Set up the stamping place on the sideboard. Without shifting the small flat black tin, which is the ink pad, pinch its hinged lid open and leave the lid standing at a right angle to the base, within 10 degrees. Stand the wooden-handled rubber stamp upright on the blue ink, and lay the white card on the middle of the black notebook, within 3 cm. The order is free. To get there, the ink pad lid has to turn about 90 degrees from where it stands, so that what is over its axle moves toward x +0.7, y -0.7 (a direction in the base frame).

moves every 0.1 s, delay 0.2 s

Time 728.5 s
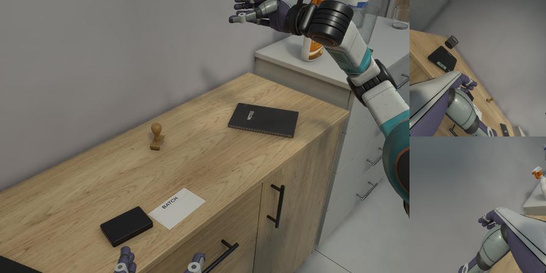C534 R520563476402516515514496599093t515490622i521603619m504605623r487605619l472601598e610612482 L485611342529501596593476472093t515510622i521397619m504395623r487394619l472399598e537673267

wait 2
Re507494500 Le503499500
R500501500e515487499 L500501500e507497500
Re520481498 Le509495501
Re523476497 Le511494501
Re525472496 Le513493501
Re524470496 Le514491501
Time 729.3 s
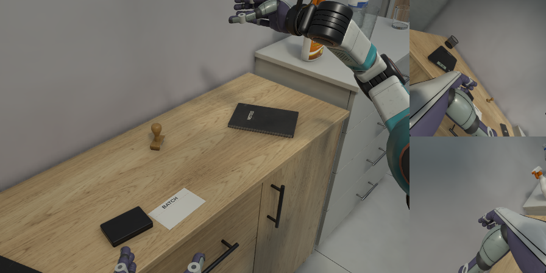C534 R520563477402516515514496599093t515490622i521603619m504605623r487605619l472601598e615607481 L486611342529501596593477472093t515510622i521397619m504395623r487394619l472399598e539672267

Re521470496 Le515490501
Re518471496 Le515489502
Re516473496 Le515488502
Re513474497 Le515487501
Re511475497 Le514487501
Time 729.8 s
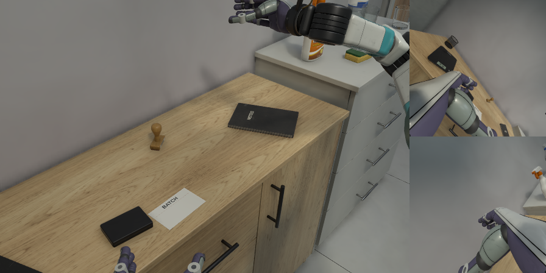C534 R519563477402516515514496599093t515490622i521603619m504605623r487605619l472601598e627592479 L485611342529501596593476472093t515510622i521397619m504395623r487394619l472399598e547666268

Re509478498 Le513488502
Re506481499 Le511489502
R501499500e505484499 L500499500e509490501
R501498500e503487499 Le508491501
Re503491500 L501498500
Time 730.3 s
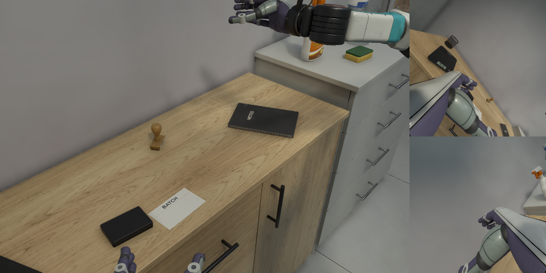C534 R520564477402516515514496599093t515490622i521603619m504605623r487605619l472601598e633579478 L485611342529501596593477472093t515510622i521397619m504395623r487394619l472399598e554660269

hold
hold
hold
hold
hold
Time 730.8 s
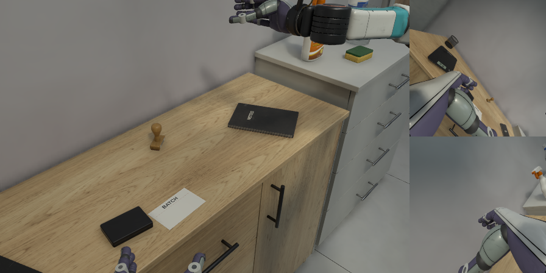C534 R520563477402516515514496599093t515490622i521603619m504605623r487605619l472601598e634575478 L486611342529501596593476472093t515510622i521397619m504395623r487394619l472399598e557657269

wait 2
Rr500499500
Ri501500500m501500500r500485503l500495503
Ri502500500r500456498l502473507
Rm502500500r503435474l506447497
Ri502500500r504443459l509441476
Rr503469465l507459470
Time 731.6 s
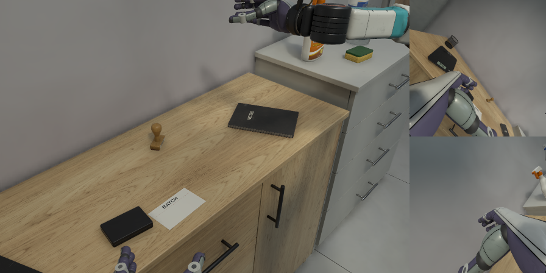C534 R520563477402516515514496599093t515490622i522603619m505605623r487589622l472594602e634575478 L486611342529501596593476472093t515510622i521397619m504395623r487394619l472399598e557657269

Rr502490479l505482476
Rr500498493l502495491
Rr501499495l502499497
R499501500500500499500r500500498l502499498
R496507502500500497500r500500498l502499497
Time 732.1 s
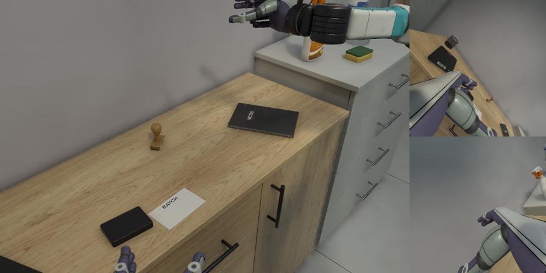C534 R520563477402516515514496599093t515490622i524603619m506605623r491532581l480534576e634575478 L486611342529501596593476472093t515510622i521397619m504395623r487394619l472399598e557657269

R491515504499500494500
R486524505499500490500l501499498
R481532504499499486500l501500498
R475541502499498481500
R471549498499496478500e462527505
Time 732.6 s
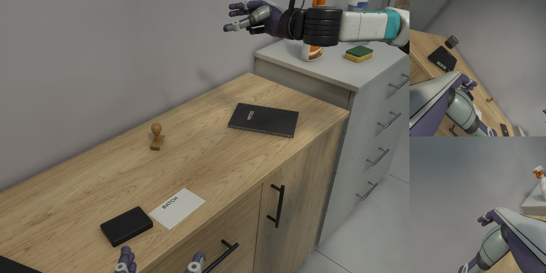C534 R516570478404525514514496599093t515490622i524603619m506605623r491532579l481532573e630578479 L486611342529501596593476472093t515510622i521397619m504395623r487394619l472399598e557657269

R468556491500493475500l501500499e459525502
R466559482502490472500e453525498
R466560472503487470500e450526495 L501500499
R468561465503485469500e447524490
R470559458505482469500e447521486 L499500500
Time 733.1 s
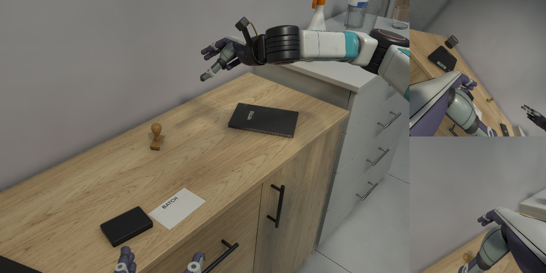C534 R500600474423564505500492600093t515490622i524603619m506605623r491532579l481532571e609592480 L486611342529501596593476472093t515510622i521397619m504395623r487394619l472399598e557656270

R472554452506479469500e447518482 L500499500
R477548450507478470500e448514478 L501499499
R483542451508478472500e452510476
R489534454508478475500e458506476
R493527458508480478500
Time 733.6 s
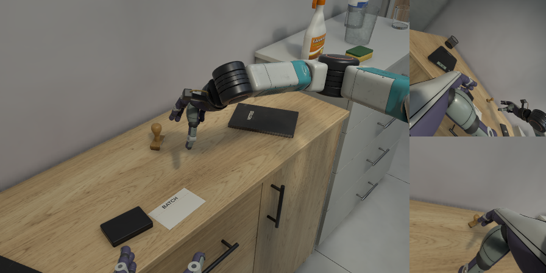C534 R486632450472596495461493592093t515490622i524603619m506605623r491532579l482532571e579603472 L485611342529501596593476472093t515510622i521397619m504395623r487394619l472399598e557656269

R496521464507482481500 L501499501
R497515470506485485500
R498510478504488489500
R499507485503492493500
R500503493502496496500
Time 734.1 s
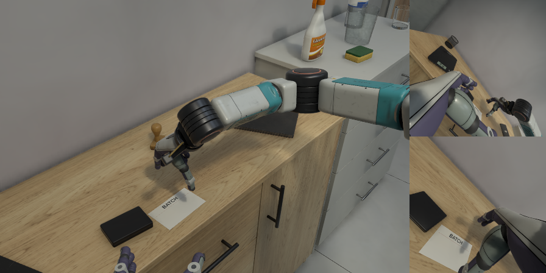C534 R483647429512599507430504571093t515490622i524603619m506605623r491532579l482532571e561606459 L485611342529501596593476472093t515510622i521397619m504395623r487394619l472399598e557656269

hold
hold
hold
hold
R501509500t500503500i500498501m500497500
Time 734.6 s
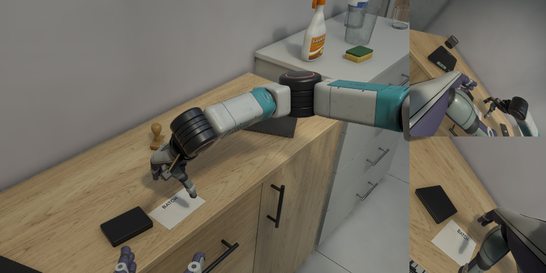C534 R483649425519597511425507566093t515490622i524603619m506605623r491532579l482532571e557606456 L486611342529501596593476472093t515510622i521397619m504395623r487394619l472399598e557656269

R501520500t500505500i500496501m500495500
R501530501t500505500
R500533501499501500500t500505500m500495500e504511499
R501526501 L500499500
R501515501500500501500i500497501
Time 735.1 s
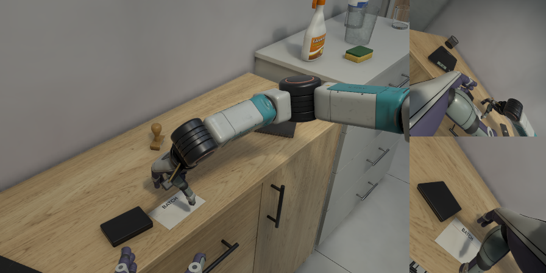C534 R483657425519598511425507566091t515494622i524600620m506601623r491532579l482532571e558610455 L486611342529501596593476472093t515510622i521397619m504395623r487394619l472399598e557656269

R501509500
R500506500
hold
hold
Rm501500500
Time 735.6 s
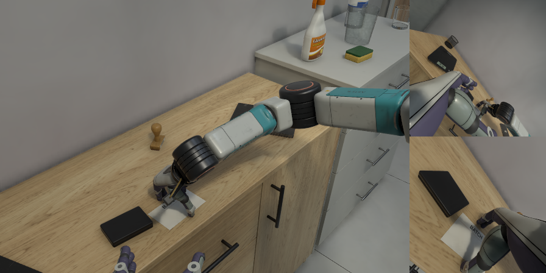C534 R483665426518598511425507566085t515497622i524597621m506597623r491532579l482532571e559613455 L486610342529501596593476472093t515510622i521397619m504395623r487394619l472399598e557656270

hold
R501502499
R503503497
R506503494
R510503491499501499500m501498500
R514503488
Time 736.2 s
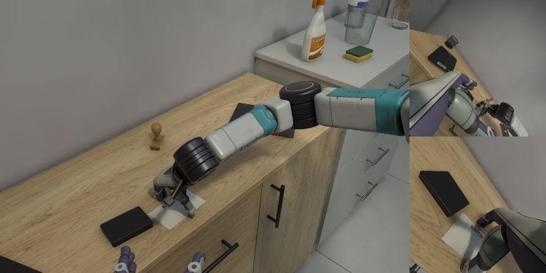C534 R484665425517598511425506566086t515498622i524598621m506600623r491532579l482532571e559613455 L486610342529501596593476472093t515510622i521397619m504395623r487394619l472399598e557656269

R515503486499502498500m501496501
R516503486499502498500i500497500m501495501
R517503486500502499500i500496501
R515503487500502499500i500495501m500493501
R513504487500501499500i500494501m500494501 L499500500
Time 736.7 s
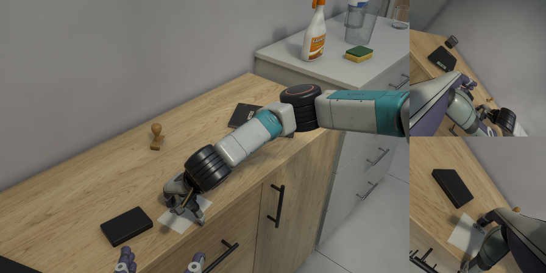C534 R491665419517598511428505569086t515498622i524597621m507600622r491532579l482532571e560615455 L486610342529501596593476472093t515510622i521397619m504395623r487394619l472399598e557656269

R513504486501501500500i500493501m500494501e498502498 L499500499
R513504488501500500500i500492502
R510504492501500500500i500492501m500495500
R506504496i500491501
R504504498 L501499501
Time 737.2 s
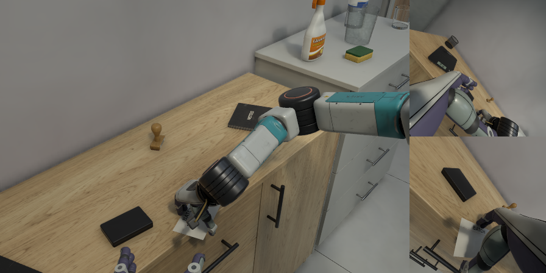C534 R496666413515598514429501570082t515498622i523594622m507596623r491532579l482532571e559616454 L485611342529501596593476472093t515510622i521397619m504395623r487394619l472399598e557656269

Ri500490501m499499500
Ri500488502m499501500
Ri500487502 L500500500
Ri500488502m500503500
Ri500490501m500503500
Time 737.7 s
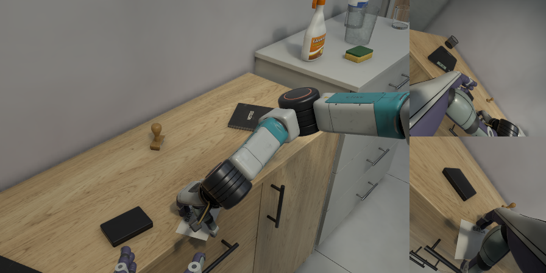C534 R497666412514598514429500570081t515498622i523593622m506594623r491532579l482532571e559617453 L486610342529501596593476472093t515510622i521397619m504395623r487394619l472399598e557656269

hold
R503504499499499498500t500501500i500486502m500498500
R504503499499497501500t500505500i500488501m500494500
R506502498500494504500t500508500i500487501m500491500
R507502498501490507500t500511500m500489500
R508502499501488510500t500511500i501492500m501489500
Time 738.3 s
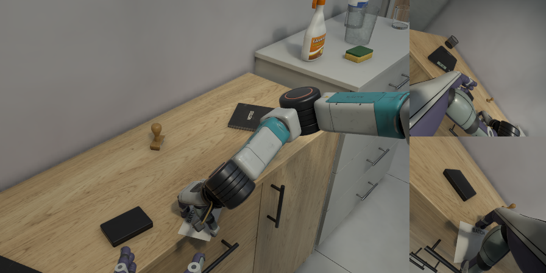C534 R497666412510598515427498568074t515500622i523586623m506593623r491532579l482532571e560617454 L485611342529501596593476472093t515510622i521397619m504395623r487394619l472399598e557656269

R508502499501487511500t500499500i501492500m501489500 L501499500
R507501499501487512500t500494500i500492500m500489500
R507499499501487512500m500488500
R508499499501487512500i500493500m500494500
R507500500502488512500i500495500m500495500
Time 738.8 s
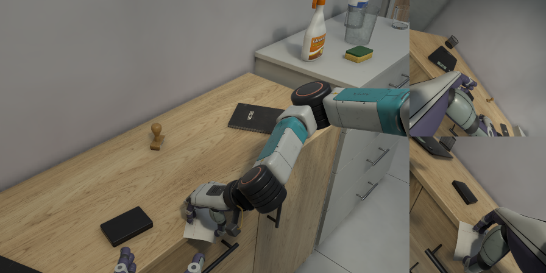C534 R500667411487598517416480550056t515504622i524575623m506576623r491532579l482532571e569617461 L485611342529501596593476472093t515510622i521397619m504395623r487394619l472399598e557656269

R505500499502490513500t500506500i500494499m500499499r500499499
R505500499502491513500t500512500i499494499m500496499r500499496l501499497e517498509
R505500499502491513500t500501500i500500499m500499500r500500499l501500500
R504501500503491514500t500500499i500502500
R504503499503492515500t500501499
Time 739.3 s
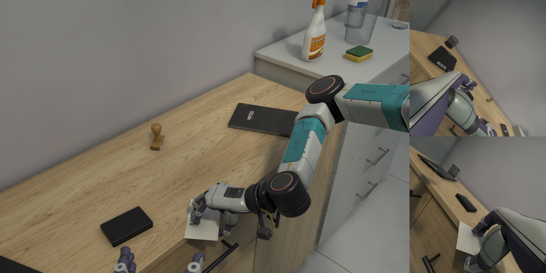C534 R502666411461591515415458531043t515509622i523566623m506569622r491531577l482532569e580617468 L485611342529501596593476472093t515510622i521397619m504395623r487394619l472399598e557656269

R504503500503493516500t500508500
R503503500504494517500t500510500
R502503501504496518500t500511500
R501503500503497518500t500511500
R501504500503497517500t499500500i500501500m500499500e501512495
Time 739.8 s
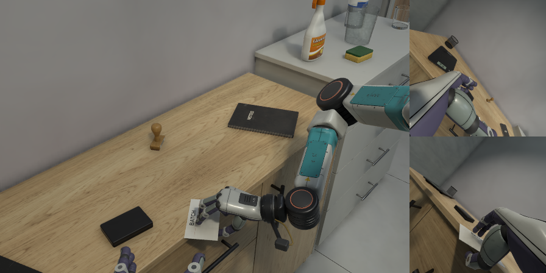C534 R503667411434574514428433516039t515515622i523569623m506569623r491532578l482532570e588620470 L486611342529501596593476472093t515510622i521397619m504395623r487394619l472399598e557656269

R501504500504498517500t500504499i500497500m500497499r500499499l500500499e498511494
R501503500503498515500t500501500i500501500m499500500r500499500l500500501
R501502500502498512500t500506500i501500500m500501500
R501502500i500501500
R501500500501500502500t500504499i500498500m500498499r500500499l501501500
